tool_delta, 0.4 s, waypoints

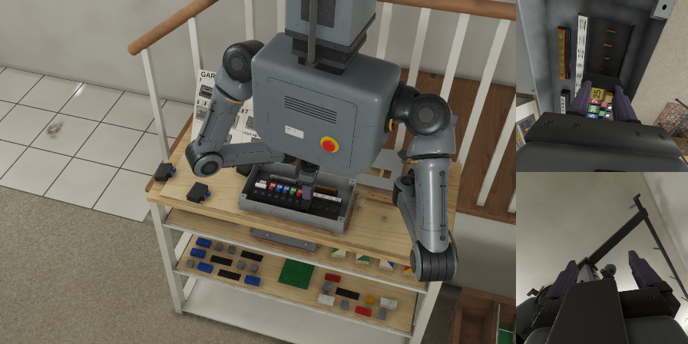R 473 1044 1218, 18 -92 34, -18 30 93, 94. L 134 1517 1361, 0 100 0, -32 0 -95, 39. Base. Camera 1625, -2 72 69, 100 3 0

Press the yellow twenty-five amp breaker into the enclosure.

R500500500 L498500514499499500461
